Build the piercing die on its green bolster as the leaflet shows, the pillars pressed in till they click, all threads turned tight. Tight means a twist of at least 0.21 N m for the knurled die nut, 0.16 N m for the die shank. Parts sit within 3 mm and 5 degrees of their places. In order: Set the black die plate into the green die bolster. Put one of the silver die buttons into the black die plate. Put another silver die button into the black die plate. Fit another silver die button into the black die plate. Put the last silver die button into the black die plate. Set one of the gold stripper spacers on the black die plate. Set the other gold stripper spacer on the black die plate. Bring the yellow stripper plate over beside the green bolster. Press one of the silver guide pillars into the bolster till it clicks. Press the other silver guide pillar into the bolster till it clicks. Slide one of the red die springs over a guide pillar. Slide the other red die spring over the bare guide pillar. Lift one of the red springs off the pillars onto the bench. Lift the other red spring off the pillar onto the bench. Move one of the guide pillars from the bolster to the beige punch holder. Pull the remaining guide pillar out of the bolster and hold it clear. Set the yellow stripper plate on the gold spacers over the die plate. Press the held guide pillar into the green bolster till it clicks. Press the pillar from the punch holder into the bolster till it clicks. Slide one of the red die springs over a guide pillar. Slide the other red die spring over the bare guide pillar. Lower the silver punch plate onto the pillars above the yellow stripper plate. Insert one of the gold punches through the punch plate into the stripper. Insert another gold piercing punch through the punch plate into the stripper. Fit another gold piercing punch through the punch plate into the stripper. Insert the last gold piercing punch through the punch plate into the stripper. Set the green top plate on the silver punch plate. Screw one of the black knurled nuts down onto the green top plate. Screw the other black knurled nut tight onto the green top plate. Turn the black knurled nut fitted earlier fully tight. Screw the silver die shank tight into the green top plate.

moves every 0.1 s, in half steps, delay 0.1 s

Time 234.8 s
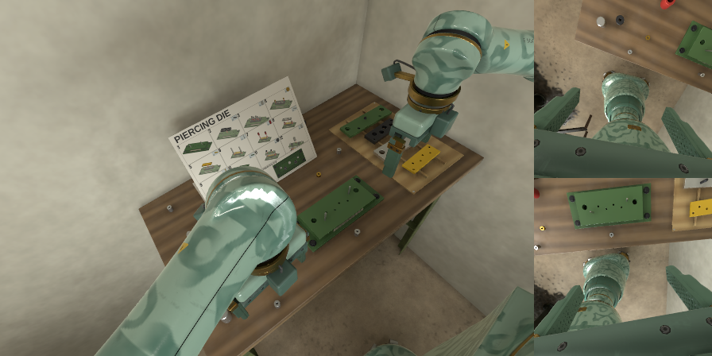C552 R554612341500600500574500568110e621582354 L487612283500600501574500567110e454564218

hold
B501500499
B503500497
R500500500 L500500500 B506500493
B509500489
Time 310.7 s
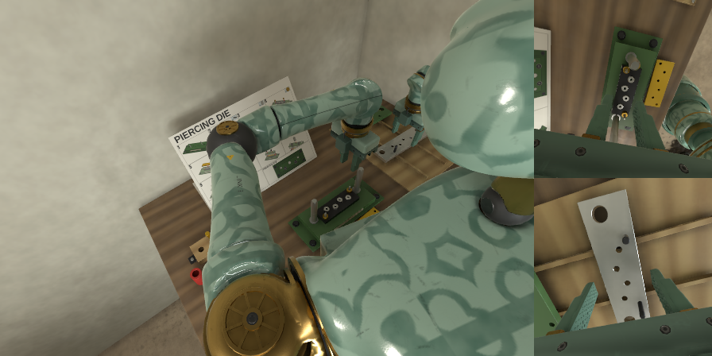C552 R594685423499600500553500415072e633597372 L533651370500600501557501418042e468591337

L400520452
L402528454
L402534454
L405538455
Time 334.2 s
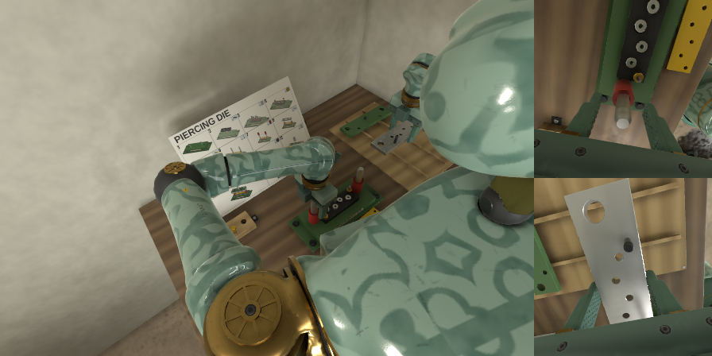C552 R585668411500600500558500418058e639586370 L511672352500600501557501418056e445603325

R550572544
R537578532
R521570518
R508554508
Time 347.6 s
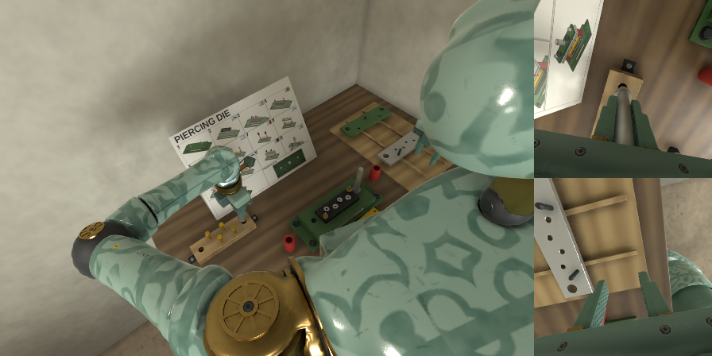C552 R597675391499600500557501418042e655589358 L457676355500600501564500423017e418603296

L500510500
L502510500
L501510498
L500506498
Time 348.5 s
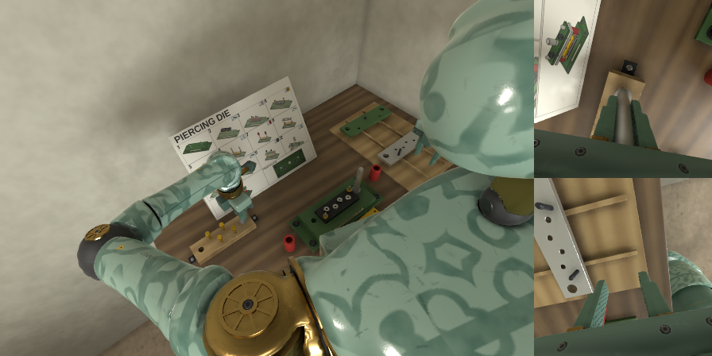C552 R597675391499600500557501418042e655589358 L457680355500600501564501423017e419605296

L500514498
L500506498
hold
L502500500500500500511
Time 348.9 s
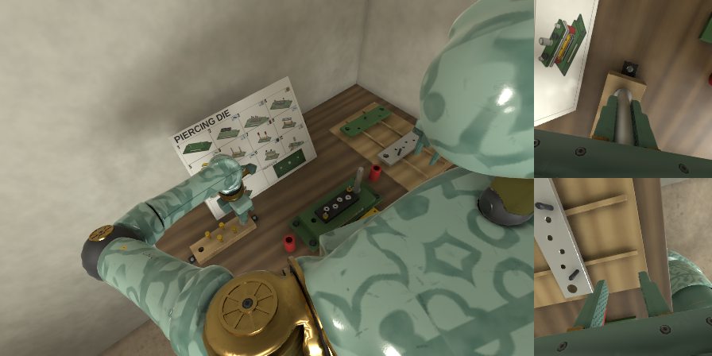C552 R597675391499600500557501418042e655589358 L457683355500600501564500423017e420607296

hold
L500498498
hold
L500494500
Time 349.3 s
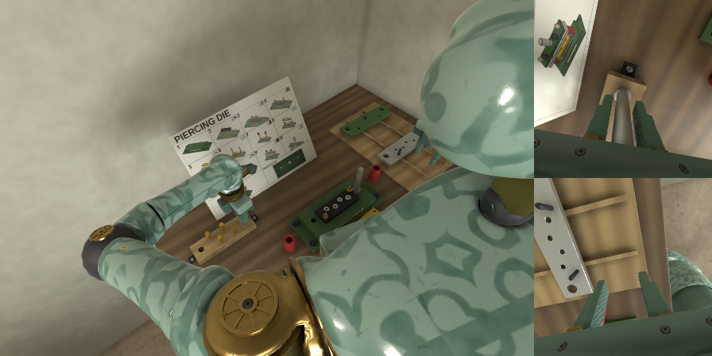C552 R597675391499600500557501418042e655589358 L457683355500600501564500423028e420607296

L500470500
L500442500500502500500
L500416498
L508400500
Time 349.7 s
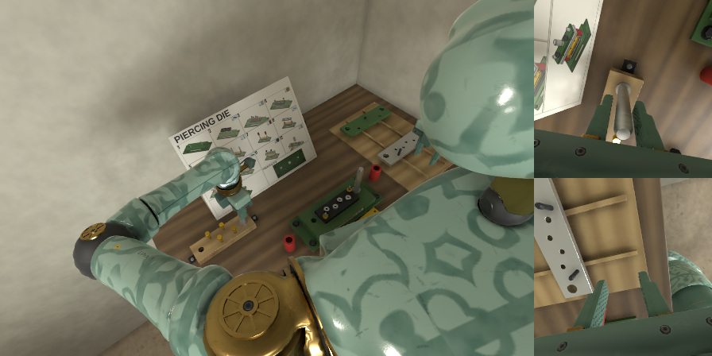C552 R597675391499600500557501418042e655589358 L457675355500600501563501423028e418604296

L530400505498502500500
L556410509498504500500
L577428514
L593444517500502500500
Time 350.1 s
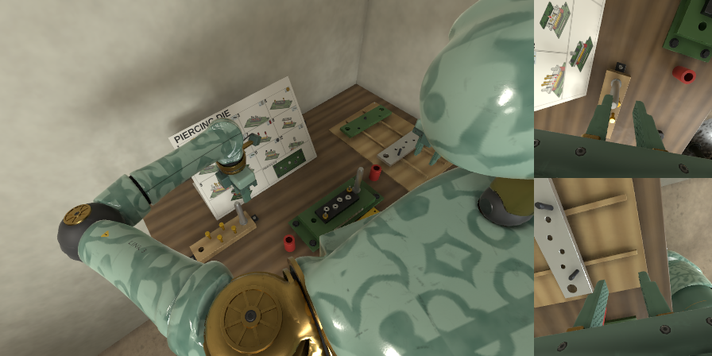C552 R597675391499600500557501418042e655589358 L465655356500600501562501422028e418593299

L601458519500502500500
L606468520500504500524
L606478522
L608484523
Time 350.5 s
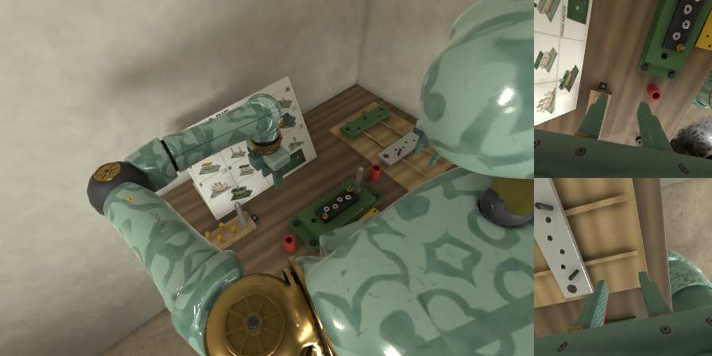C552 R597675391500600500557501418042e655589358 L487646360499600501561501420052e428587314

L607492524500502498500
L607498526
L607508528502502500500
L607516526502502500500
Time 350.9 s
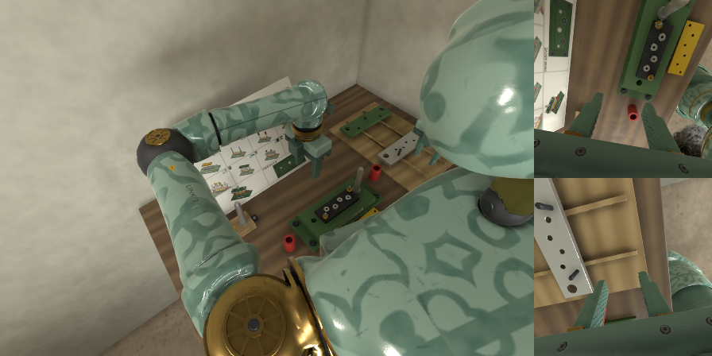C552 R597675391500600500557501418042e655589358 L510645366500600500560500420052e445584328

L605526526
L599536527501502498500
L593550527501504498500
L582564525
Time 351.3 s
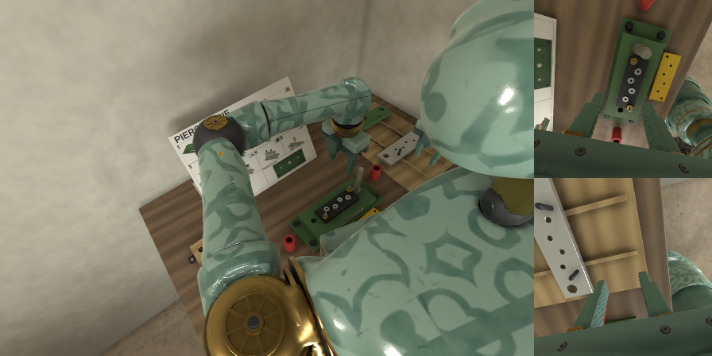C552 R597675391499600500557501418042e655589358 L532652371500600500559500419052e466587337

L567582523502502500500
L547592517
L527584510
L510566506
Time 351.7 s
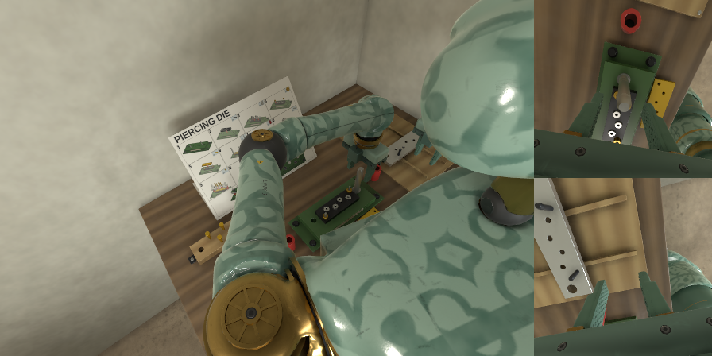C552 R597675391499600500557501418042e655589358 L546669375499600500557500418052e484599338

L500538502502502500500
hold
hold
hold
hold
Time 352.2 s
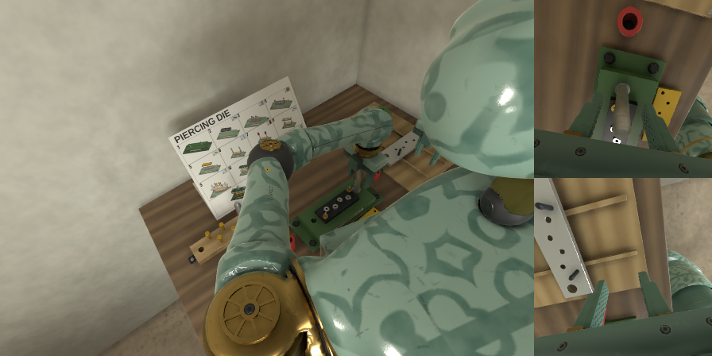C552 R597675391499600500557501418042e655589358 L546675376500600500557501418052e487605337

hold
L498500500
hold
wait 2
L500516500500500498480
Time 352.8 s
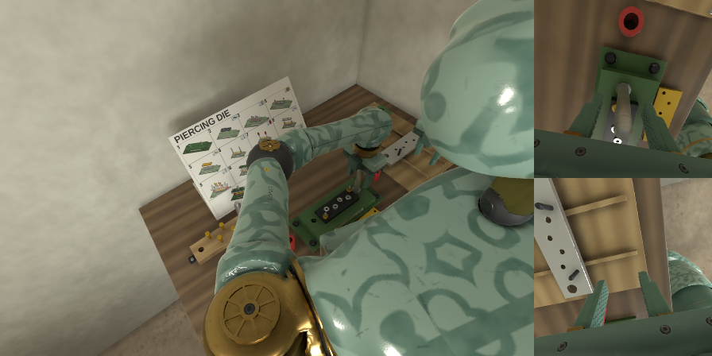C552 R597675391499600500557501418042e655589358 L546676376500600501557501418052e487605337

L500532500
L501532498
L500520500
L500510498
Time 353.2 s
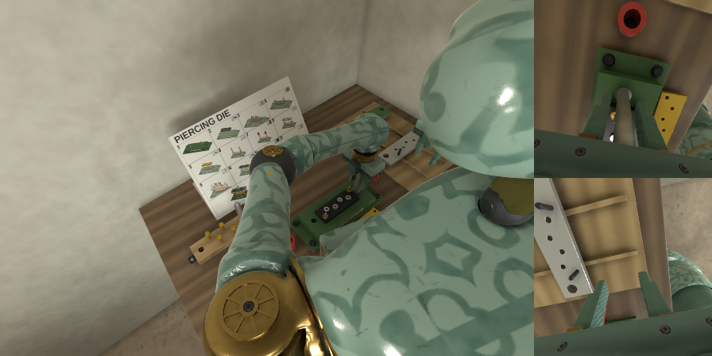C552 R597675391499600500557501418042e655589358 L546681376500600500557500418032e488608336

hold
hold
L500498500
L500498500500500500468
hold
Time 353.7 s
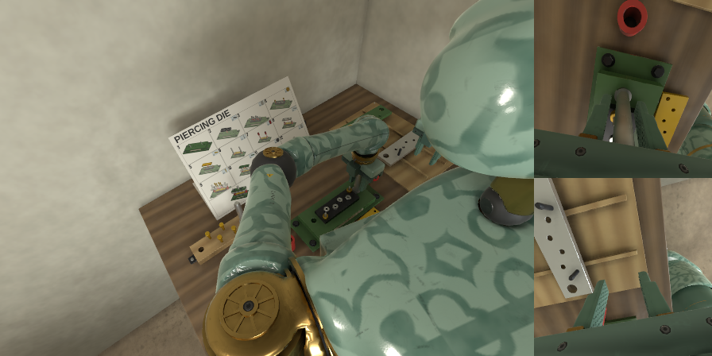C552 R597675391499600500557501418042e655589358 L546682376501600500557500418032e488609336

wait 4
L500496500
L500490500
L500484500
L500478500
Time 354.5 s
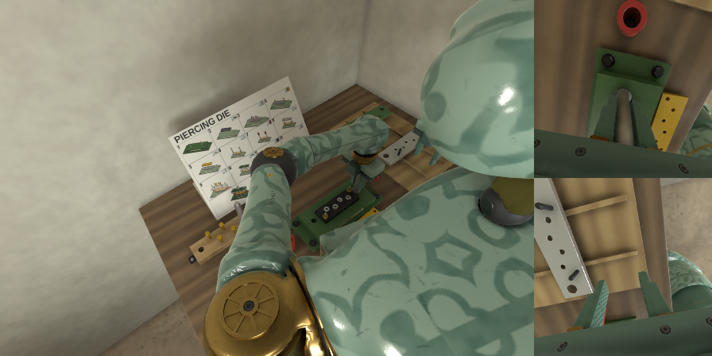C552 R597675391499600500557501418042e655589358 L546682376500600500557500418017e488609336

L500474500
L500482498
L500492500
hold
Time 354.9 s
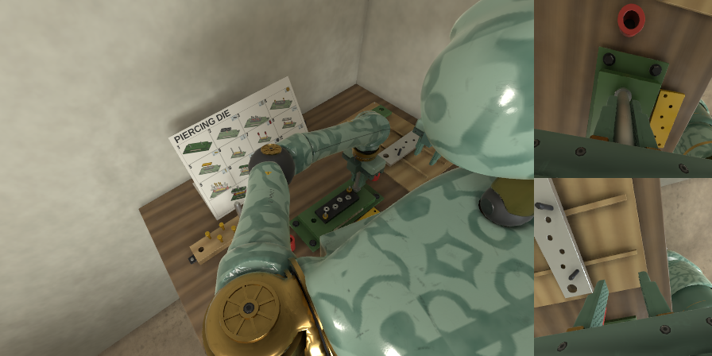C552 R597674390499600500557501418042e655589358 L546679376501600500557500418018e487607336

hold
hold
L500486498
L500472498
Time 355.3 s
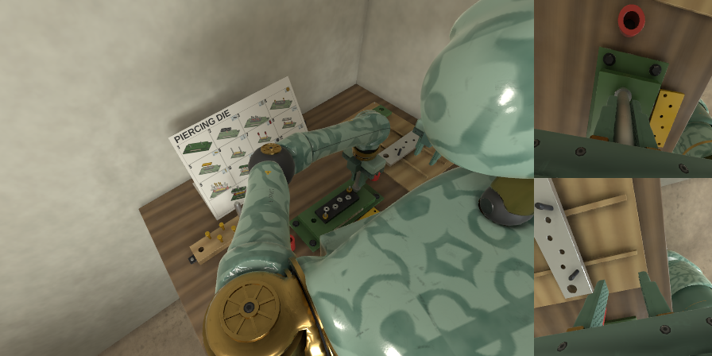C552 R597675391499600500557501418042e655589358 L546678376501600500557500418017e487607337

L498450499
R497498497 L495432497
R480494484501494504500 L484416492
R460490469502488510500 L469410483
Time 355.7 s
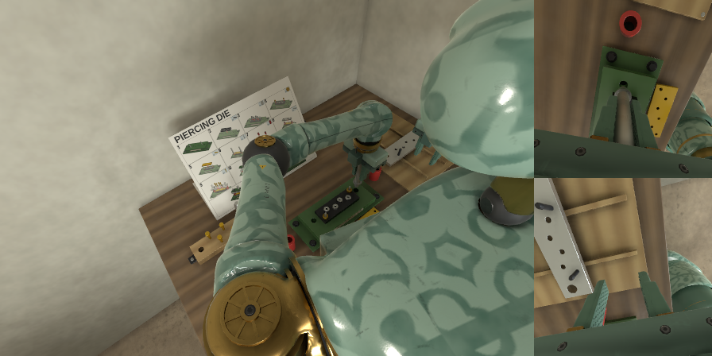C552 R597675390499600500557501418042e655589358 L546669376501600501557500418017e485601338

R439494451502482516500 L448418473
R426502440501478520472e490506509 L431434463
R419510435501476522500 L418458458
R417512436501476522500 L409480454
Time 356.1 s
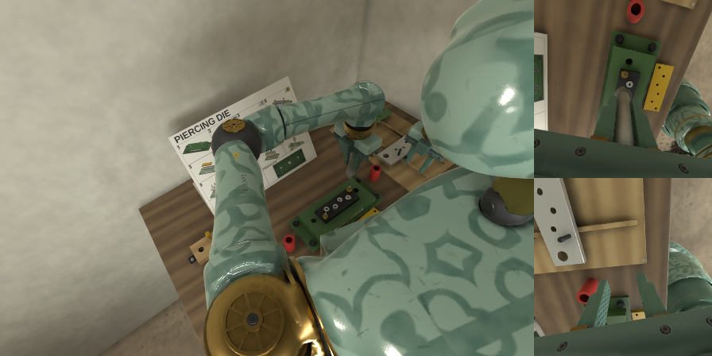C552 R585674381489599501567508426021e654590359 L536652371501600501557500418017e471590338

R418516433499476523500 L406498453
R418516433497474523500 L406508451
R418518433497474523500 L408518452
R419522437497474521500 L408526452e417522446
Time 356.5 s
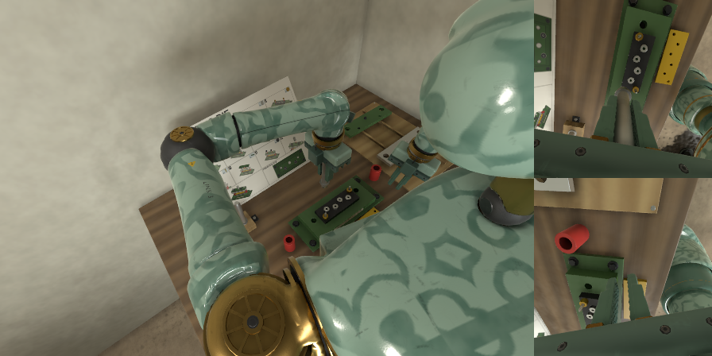C552 R568677368473596497577519439014e648595363 L516651361501600501557500418017e450588331

R421526437495474522500 L409532454
R424528440495474522500e450536522 L411536454
R439530451496478517500e455534517 L413540455
R459528465497482513500 L417540456
